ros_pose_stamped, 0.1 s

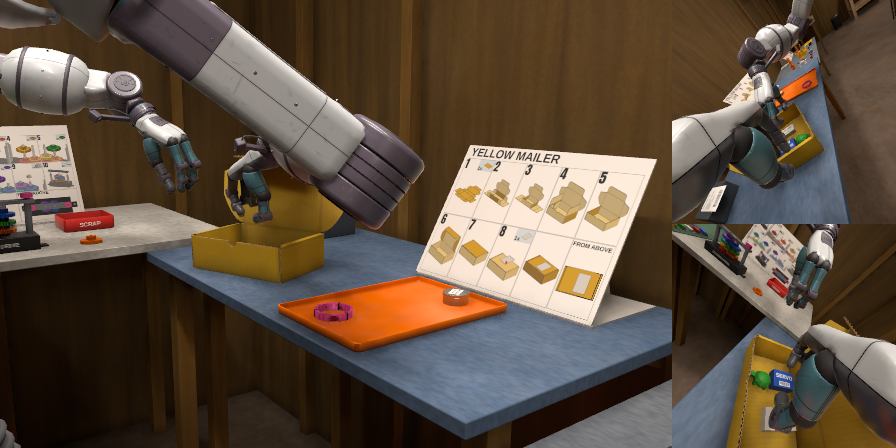R 623 -17 113, 12 4 -99, 33 94 8, 30, tips 24 23 134, 24 93 136, 8 55 92. L 619 195 173, 11 -17 -98, -1 98 -18, 20, tips 21 -38 153, 30 -78 154, 6 -78 154. Base. Camera -427 -907 362, 83 53 -19, 54 -84 0
right_pose: {position: {x: 0.6228, y: -0.0166, z: 0.1134}, orientation: {x: 0.168, y: 0.984, z: 0.031, w: 0.053}}
right_gripper: {position: 0.0304}
right_thumb: {thumb_x: 0.0244, thumb_y: 0.0229, thumb_z: 0.1341}
right_index: {index_x: 0.0242, index_y: 0.0929, index_z: 0.1358}
right_middle: {middle_x: 0.0084, middle_y: 0.0547, middle_z: 0.0924}
left_pose: {position: {x: 0.6189, y: 0.1953, z: 0.1735}, orientation: {x: -0.009, y: 0.994, z: -0.087, w: 0.057}}
left_gripper: {position: 0.0200}
left_thumb: {thumb_x: 0.0212, thumb_y: -0.0377, thumb_z: 0.1532}
left_index: {index_x: 0.0297, index_y: -0.0778, index_z: 0.1545}
left_middle: {middle_x: 0.0061, middle_y: -0.0783, middle_z: 0.1544}
base: {forward: 0.0000, left: 0.0000, turn_left: 0.000}

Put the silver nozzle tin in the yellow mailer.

right_pose: {position: {x: 0.6228, y: -0.0671, z: 0.1199}, orientation: {x: 0.169, y: 0.984, z: 0.027, w: 0.049}}
right_gripper: {position: 0.0306}
right_thumb: {thumb_x: 0.0244, thumb_y: 0.0224, thumb_z: 0.1341}
right_index: {index_x: 0.0240, index_y: 0.0928, index_z: 0.1359}
right_middle: {middle_x: 0.0084, middle_y: 0.0545, middle_z: 0.0930}
left_pose: {position: {x: 0.6186, y: 0.1950, z: 0.1737}, orientation: {x: -0.009, y: 0.995, z: -0.087, w: 0.057}}
left_gripper: {position: 0.0201}
left_thumb: {thumb_x: 0.0211, thumb_y: -0.0377, thumb_z: 0.1537}
left_index: {index_x: 0.0297, index_y: -0.0781, index_z: 0.1545}
left_middle: {middle_x: 0.0061, middle_y: -0.0785, middle_z: 0.1545}
base: {forward: 0.0000, left: 0.0001, turn_left: 0.000}
